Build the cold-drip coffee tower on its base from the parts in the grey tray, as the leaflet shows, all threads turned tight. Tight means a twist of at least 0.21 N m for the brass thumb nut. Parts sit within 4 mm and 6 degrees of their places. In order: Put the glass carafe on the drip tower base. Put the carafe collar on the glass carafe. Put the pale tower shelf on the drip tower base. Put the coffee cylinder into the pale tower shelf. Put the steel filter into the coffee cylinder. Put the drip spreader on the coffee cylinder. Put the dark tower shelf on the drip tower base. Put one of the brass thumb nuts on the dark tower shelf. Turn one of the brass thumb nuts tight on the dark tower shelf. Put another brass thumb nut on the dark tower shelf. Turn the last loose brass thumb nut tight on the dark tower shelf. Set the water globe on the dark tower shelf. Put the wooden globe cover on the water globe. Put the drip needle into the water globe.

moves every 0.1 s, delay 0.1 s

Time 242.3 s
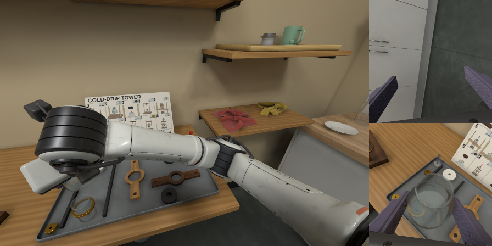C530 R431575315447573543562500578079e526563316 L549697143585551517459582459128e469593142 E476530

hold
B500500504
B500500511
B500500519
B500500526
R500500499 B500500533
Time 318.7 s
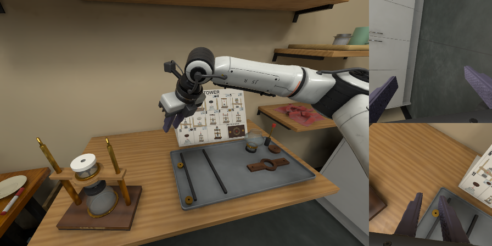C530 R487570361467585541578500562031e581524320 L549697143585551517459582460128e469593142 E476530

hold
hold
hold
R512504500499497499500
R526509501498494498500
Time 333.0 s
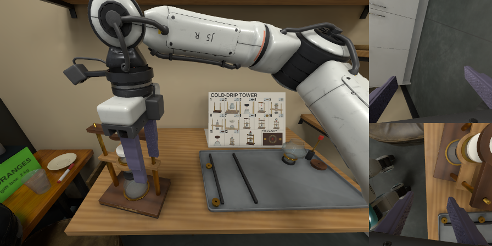C530 R480563308500600501516499599064e556509318 L549697143585551517459582460128e469592142 E476530

R540534512499492499500
R538533518499492499500
R537533522499494500500
R537532523500496500500e538522495
R537532523500497499500e537519492
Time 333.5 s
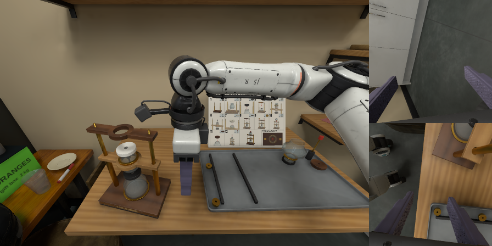C530 R504583314500600499500501600064e579522320 L549697142585551517459582459128e469592142 E476530

R536532523e535519490
R536532521e533519488
R535532518
R527528512
R518522507
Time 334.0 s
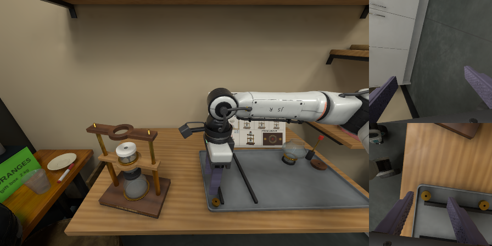C530 R523600326500600499498501600064e597533314 L549697143585551517459582460128e469592142 E476530

R509512503
hold
hold
hold
hold
R499503495494500500472
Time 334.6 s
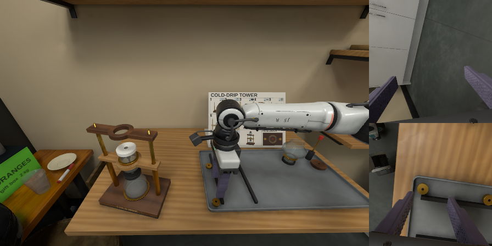C530 R528606327500600499498501600064e602536312 L549697142585551517459582459128e469592142 E476530

R499508491488500500500
R499518490486500500500
R499527490486500500500
R500528493491500500500
R500525498
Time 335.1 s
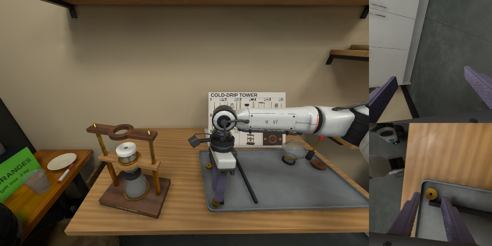C530 R528614323501598480498520598036e599539314 L549697143585551517459582460128e469592142 E476530

R500519500
R500512500
R500506500
hold
R500500502
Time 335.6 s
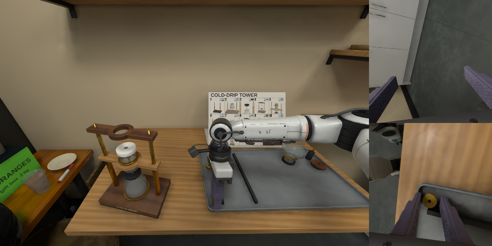C530 R528623323501597477498523597036e598543315 L549697143585551517459582460128e469592142 E476530

R500499504
R499499505
R499500506e498496501
R500500506
R500500505
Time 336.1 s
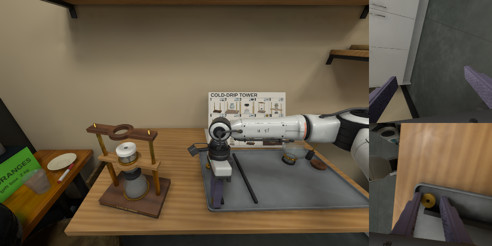C530 R528623324500597477498523597036e597542315 L549697143585551517459582460128e469592142 E476530

R500500503
hold
hold
R500501500504500500500
R500502499508500500500
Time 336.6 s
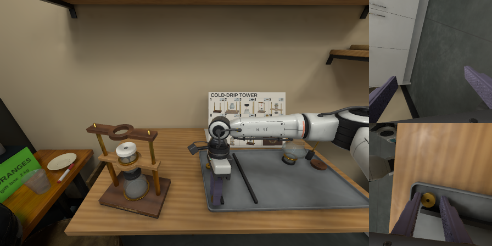C530 R528623326500597477498523597036e597542315 L549697143585551517459582460128e469592142 E476530

R500502499511500500500
R500503499511500501500
R500503499510500500500
R500502499509500500500
hold
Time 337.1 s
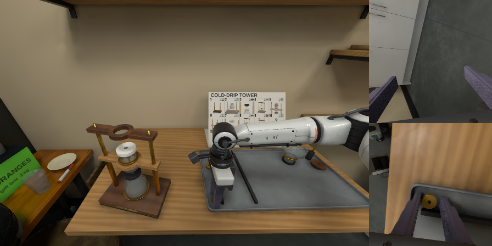C530 R528624326500600494498506600036e600542313 L549697143585551517459582460128e469592142 E476530

hold
hold
R500500500500500500464
hold
hold
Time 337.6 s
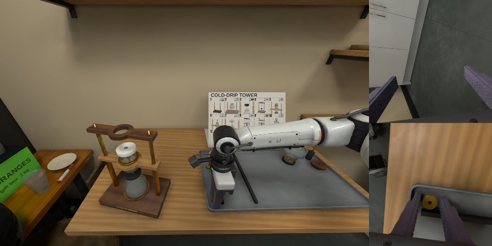C530 R528624326500600500498500600036e600542313 L549697142585551517459582459128e469592142 E476530

hold
hold
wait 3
R500487500
R499473500500498500500
R492462500500493500500
